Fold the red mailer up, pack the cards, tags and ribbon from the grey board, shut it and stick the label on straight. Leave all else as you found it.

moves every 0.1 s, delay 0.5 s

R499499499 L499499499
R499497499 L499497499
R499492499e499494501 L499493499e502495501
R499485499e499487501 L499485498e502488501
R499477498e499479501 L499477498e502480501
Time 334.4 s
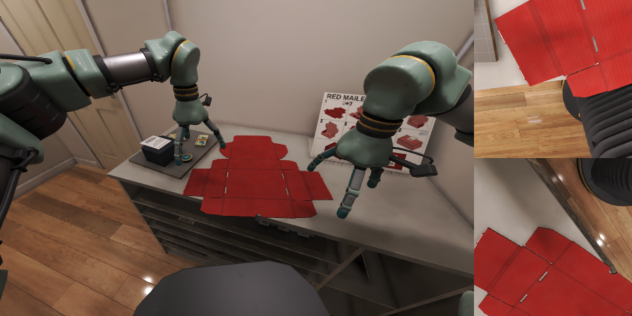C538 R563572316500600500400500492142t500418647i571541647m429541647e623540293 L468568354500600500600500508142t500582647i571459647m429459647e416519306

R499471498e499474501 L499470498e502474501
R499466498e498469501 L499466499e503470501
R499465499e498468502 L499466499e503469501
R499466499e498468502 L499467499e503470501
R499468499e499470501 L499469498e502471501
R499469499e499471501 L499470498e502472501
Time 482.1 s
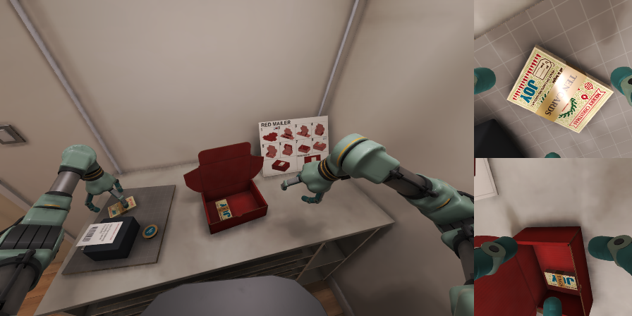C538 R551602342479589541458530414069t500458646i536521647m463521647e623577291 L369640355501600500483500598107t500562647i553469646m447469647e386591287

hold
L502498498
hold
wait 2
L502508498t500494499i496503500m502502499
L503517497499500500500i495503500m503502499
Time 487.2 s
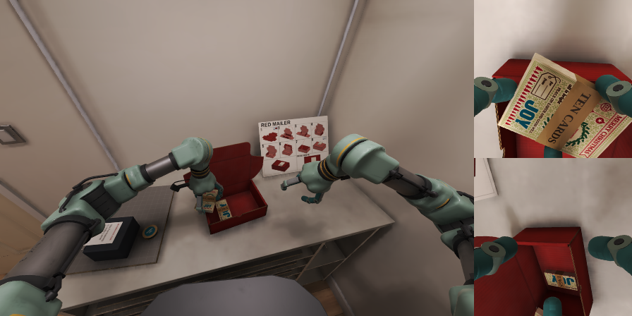C538 R551603342479589541458530414069t500458646i536521647m463521647e622577291 L473626346499600499419500558074t500548647i537479646m461478646e411580308

L518511509
hold
L499500499
hold
hold
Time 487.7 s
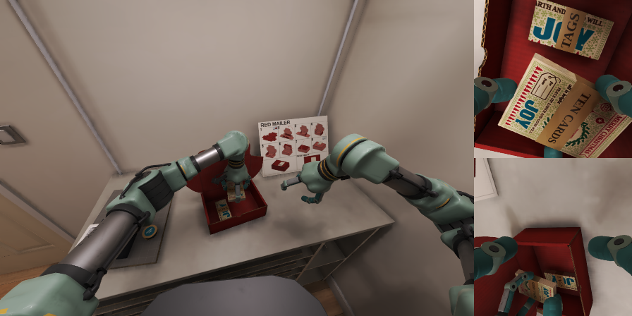C538 R550603342479589541458530414069t500458646i536521647m463521647e622577291 L500629359500600499408500539074t500548647i537479646m461478646e443578316

hold
hold
L498498499
hold
hold
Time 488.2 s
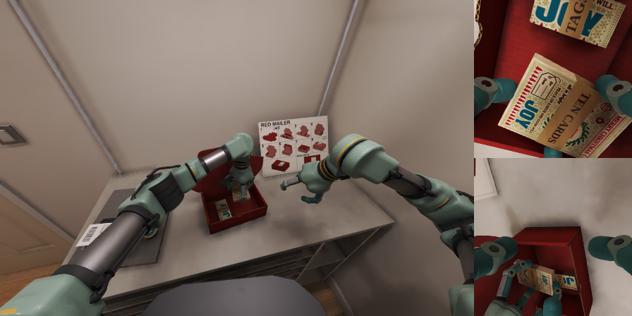C538 R550602342479589541458530414069t500458646i536521647m463521647e622577292 L504631361500600500407500537074t500548647i537479646m461478646e450579315

hold
hold
L499512498
L499525498
L499536497
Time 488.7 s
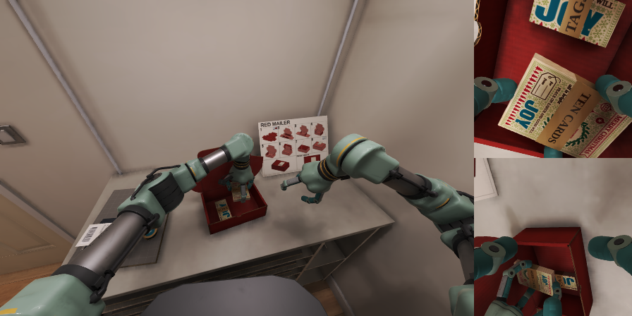C538 R550603342479589541458530414069t500458646i536521647m463521647e622577291 L503631361500600500407500537074t500548647i537479646m461478646e450579315

L499538498
L499538498
L499536498
L499529498
L499520498
L499510498
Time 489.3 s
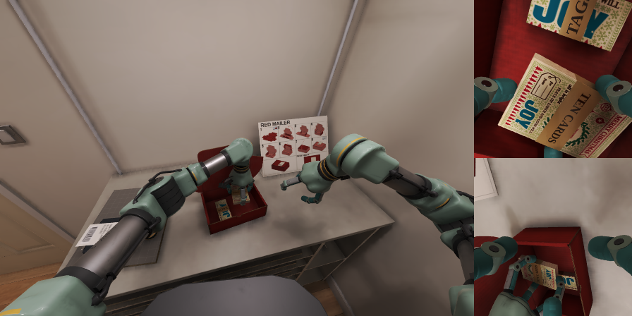C538 R550603342479589541458530414069t500458646i536521647m463521647e622577292 L503637361500600500407500537074t500548647i537479646m461478646e450583314

L499504498
Li488508497
hold
hold
Lt500494499i494504499m507505499
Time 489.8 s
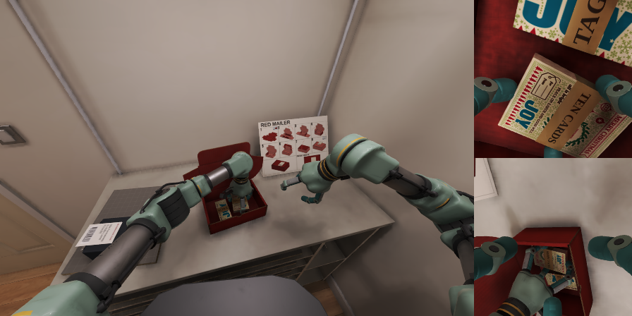C538 R550603342479589541458530414069t500458646i536521647m463521647e622577291 L503651361500600500407500537074t500548647i537479646m461478646e453590311

L500498499t500499500i500499500m500500501
L500497499t500501500i501499500m499499500
L499491499t500503500i502498500m498499500
L499468499t500504500i503498500m497499500
L497443498t500504500i504498500m497498500
L488428493500501500500t500502500i506497500m496498500
L476428486500503500500t500499500
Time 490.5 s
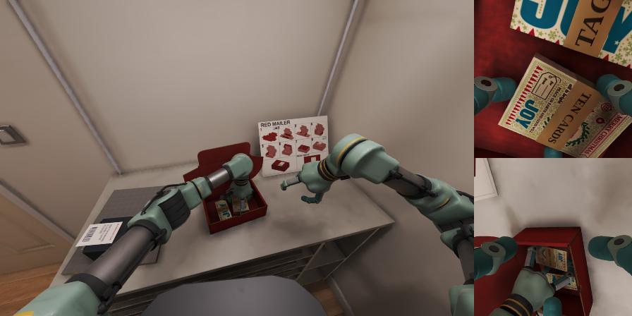C538 R550603342479589541458530414069t500458646i536521647m463521647e622577292 L503653361500600500407500537076t500550647i538479646m460477647e453591311

L456446476500506500500
L439467467500509500500i502499500
L427485462499511500500e419501488
L421494460499512500500e418506480
L419498462499512500500e421509473
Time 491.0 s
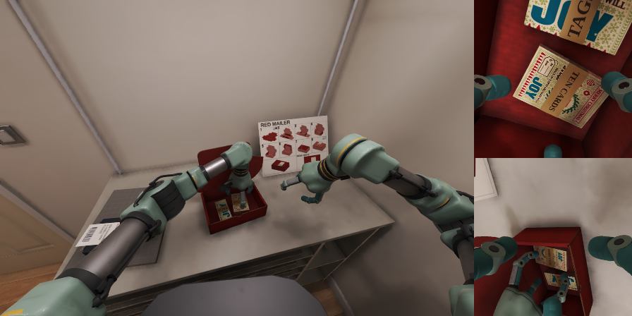C538 R550603342479589541458530414069t500458646i536521647m463521647e622577292 L501634360500600500407500537087t500554647i543475646m456475647e446582315

L418499463499512500500
L418500465499511500500
L418500466499511501500
L417500468499511501500e435505453
L417499470499512501500
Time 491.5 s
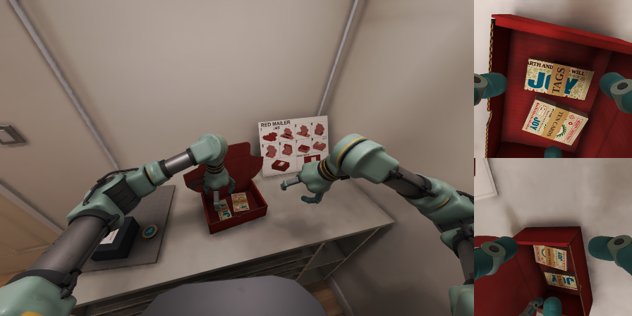C538 R550602342479589541458530414069t500458646i536521647m463521647e622577292 L478625348500600501412500548088t500552647i545474646m455474647e422579312

L416499474499512500500
L417501479500512500500
L428511484500510500500
L442525488500508501500e478521459
L464538492e493531470
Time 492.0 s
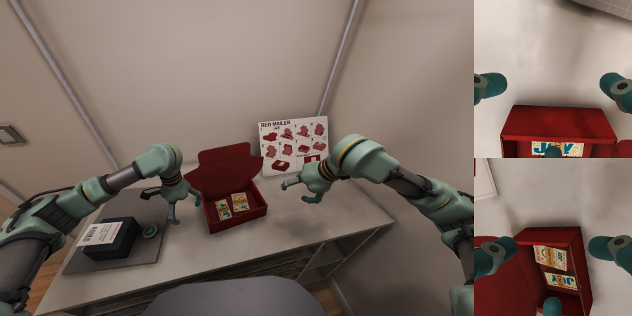C538 R551602342479589541458530414069t500458646i536521647m463521647e622577291 L446626336500600500421500561088t500552647i545474646m455474647e392581298

L481544495
L493534498
hold
L500506499
hold
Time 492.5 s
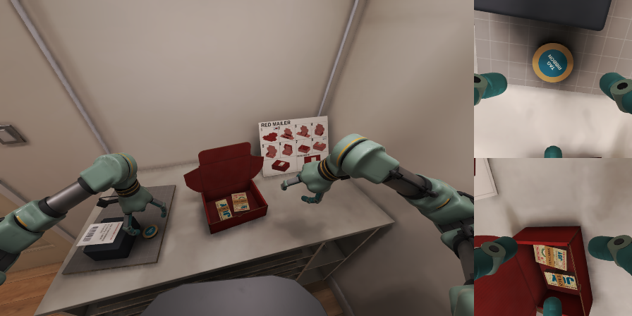C538 R551602342479589542458530414069t500458646i536521647m463521647e623577292 L417630329501600500431500572088t500552647i545474646m455474647e374584277

hold
hold
L502509499t500495500i495502500m504502500
L503518499
L503524498t500495500i495502500m504502500
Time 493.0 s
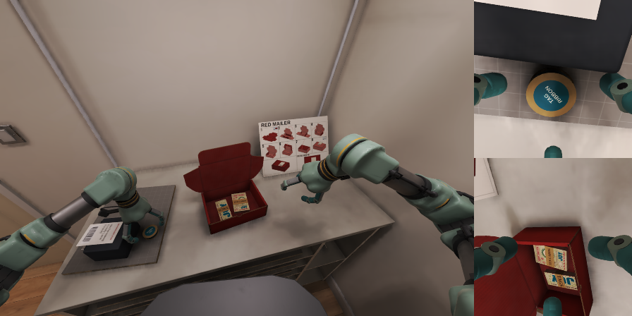C538 R551603342479589541458530414069t500458646i536521647m463521647e623577292 L414641328500600500431500573088t500552647i545474646m455474647e374593271

L502523498t500495500i496503500m504502500
L500516499t500495500i496503500m504502500
L500510499t500495500i496503500m504502500
Lt500495500i496502500m504503500
Lt500495500i496502500m504503500
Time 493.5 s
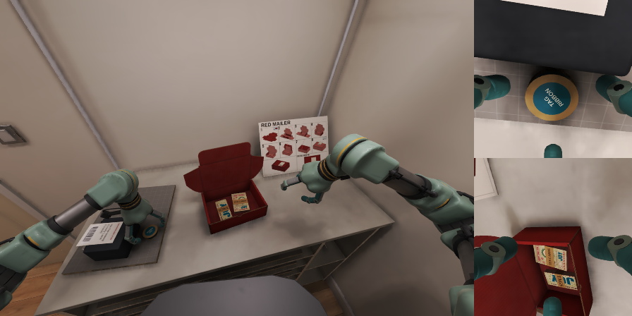C538 R551603342479589541458530414069t500458646i536521647m463521647e623577292 L415644328500600500432500573080t500548647i541476646m458476647e375595271

Lt500495500i496502500m505503500
Lt500495500i496502500m505502500
Lt500494500i496502500m505502500
Lt500494500i496502500m505503500
Lt500494500i496503500m505503500
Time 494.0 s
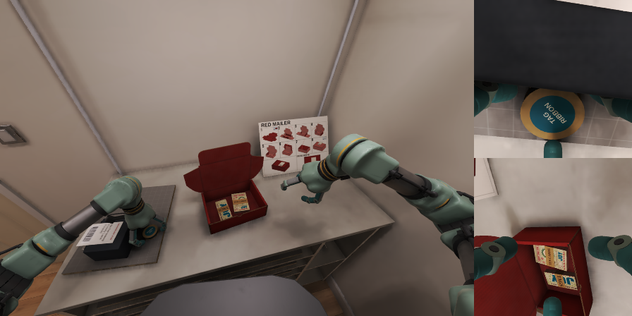C538 R551603342479589541458530414069t500458646i536521647m463521647e623577292 L415650328500600500432500573068t500541647i536479646m463479647e376599270

Lt500494500i496503500m505503500
Lt500499500i500501500m501501500
L500498499500501499500t500495498i494503498m506504498
Lt500491496i489506496m512507495
Lt500488496i485508495m515509494
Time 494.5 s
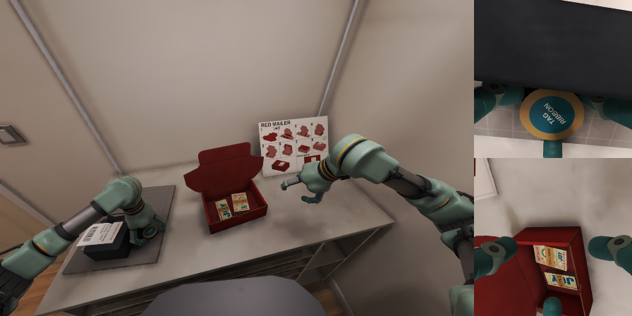C538 R551603342479589541458530414069t500458646i536521647m463521647e623577292 L415650328500600500431500573053t500533647i531482646m470482647e376599270

hold
hold
L500493499
L500484499
L501462499
L504443499
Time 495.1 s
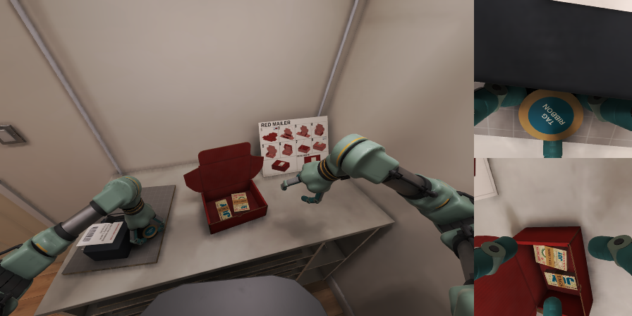C538 R551603342479589541458530414069t500458646i536521647m463521647e623577292 L415650328501600500432501573048t500531646i529483646m472483646e376599269

L518435502
L535441505e508465536
L555459509
L568477513
L576490517
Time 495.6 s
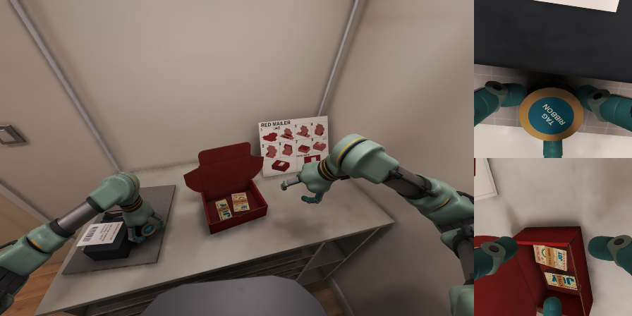C538 R551603342479589541458530414069t500458646i536521647m463521647e623577292 L415644328501600500432501573048t500530646i529483646m472484646e375596270

L578496521e556502552
L578498524
L577499526
L576498527
L576498528
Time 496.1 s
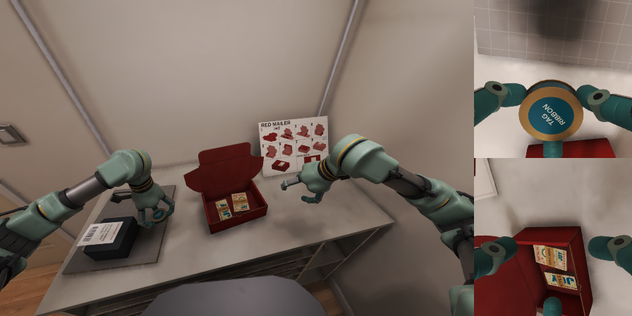C538 R551603342479589541458530414069t500458646i536521647m463521647e623577292 L432626332500600500432500573048t500530646i529483646m472484646e379583284

L575498530e576501531
L575499531e580502526
L573499533e584502520
L571501534
L563509533
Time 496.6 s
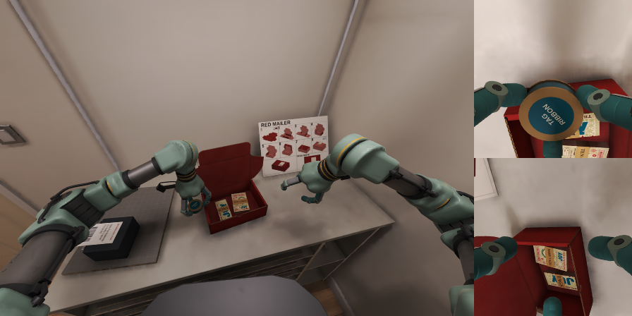C538 R551603342479589541458530414069t500458646i536521647m463521647e622577291 L463626342500600499432501573048t500530646i529483646m472484646e402583303

L553518528
L534518517
L517512508
hold
hold
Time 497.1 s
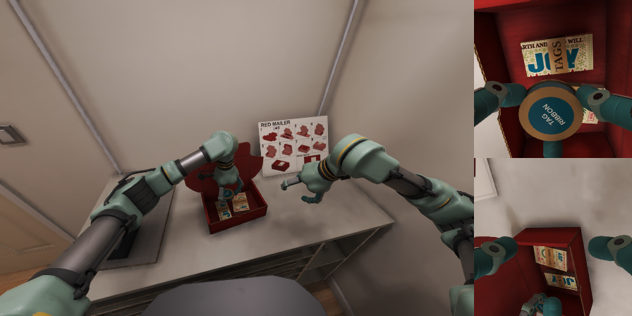C538 R551603342479589541458530414069t500458646i536521647m463521647e622577291 L492626355500600499432501573048t500530646i529483646m472484646e433582314

hold
L499498498501500500500
hold
hold
hold
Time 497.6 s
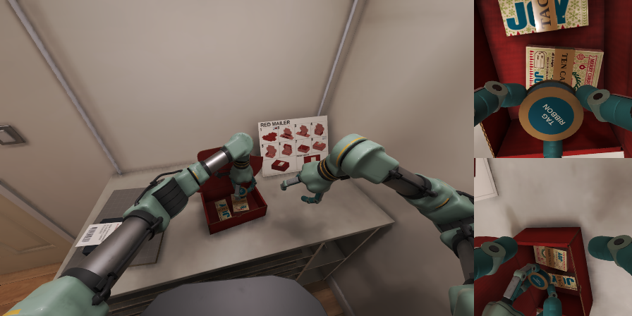C538 R550603342479589541458530414069t500458646i536521647m463521647e622577292 L504631361500600499432501573048t500530646i529483646m472484646e452583314

L499514499
L499529499
L500542498
L500544498
L499536498
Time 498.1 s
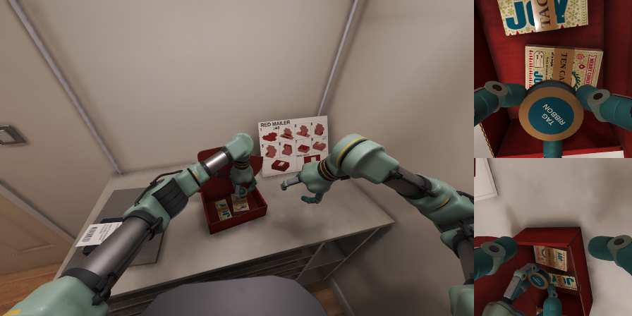C538 R550603342479589541458530414069t500458646i536521647m463521647e622577291 L504631361500600500432500573048t500530646i529483646m472484646e452583314

L498524498
L498512498
hold
hold
hold
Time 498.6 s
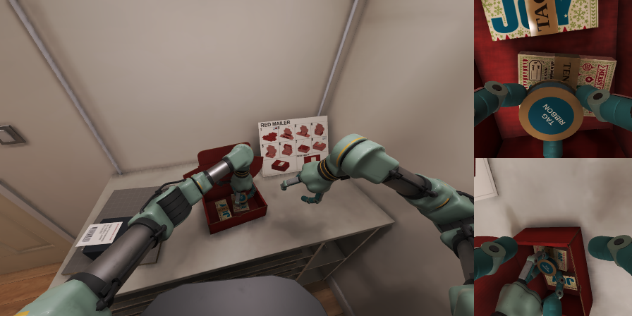C538 R550603342479589541458530414069t500458646i536521647m463521647e622577292 L504644362500600500432500573048t500530646i529483646m472484646e454589312

hold
hold
hold
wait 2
R485495507 Lt500495498i493504498m507504498
R472492516 Lt500501500i499500500m501500500
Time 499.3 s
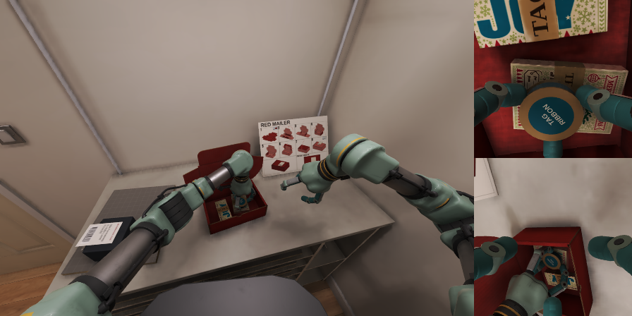C538 R550603342479589541458530414069t500458646i536521647m463521647e622577292 L504649362500600500432500573048t500530646i529483646m472484646e455592310

R460489524 L500496498t500502500i501499500m499499500
R456488527 L499491499t500502500i502499500m498499500
R455488528 L499471499t500503500i503498500m497498500
R458488526 L498449498t500509500i507496500m493496500
R469491518 L492433496502501499500m494497500
R482494509501501500500 L482429494504502499500i504498500
L465438490508503498500
L449449485511505498500
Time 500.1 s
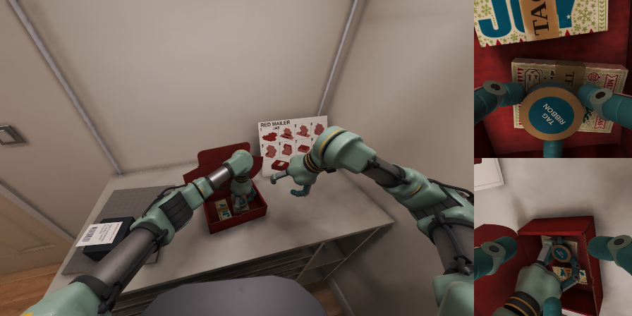C538 R541600348479589541458530414069t500458646i536521647m463521647e613576302 L504648362500600500432500573052t500533647i531482646m470483647e455592310

L437459482514505497500
L431464481515506497500e419499486
L429466481515506497500e422502479
L429466481515506497500e426503474
L430466481515506497500
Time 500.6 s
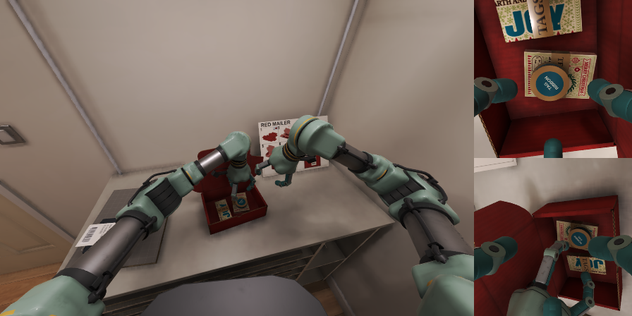C538 R530598355479589542458530415069t500458646i536521647m463521647e602574311 L498624360502600506434497575068t500542647i536479646m464479647e439581314

L430467481516506497500
L430467481516506497500
L433468482515506497500e443508457
L451476487511504498500
L472486492
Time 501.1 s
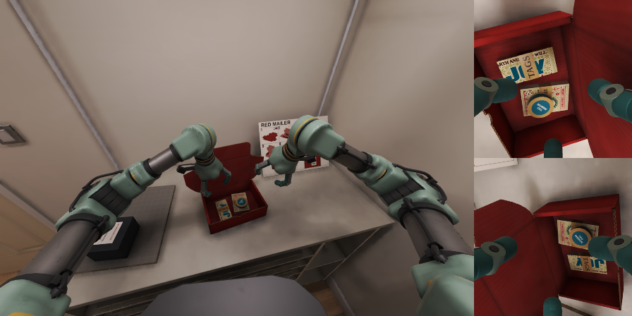C538 R530598355479588542458530415069t500458646i536521647m463521647e603574311 L475611355507597524439485578068t500542647i537479646m464479647e414581309

hold
hold
hold
hold
hold
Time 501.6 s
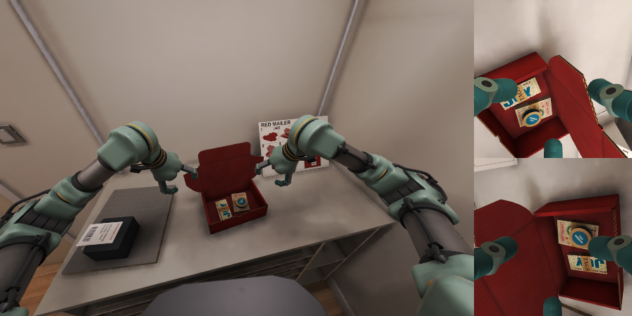C538 R530597355479588542458531415069t500458646i536521647m463521647e603574311 L449599349514589543444471578068t500542647i537479646m464479647e388582294

hold
hold
hold
R500499499
hold
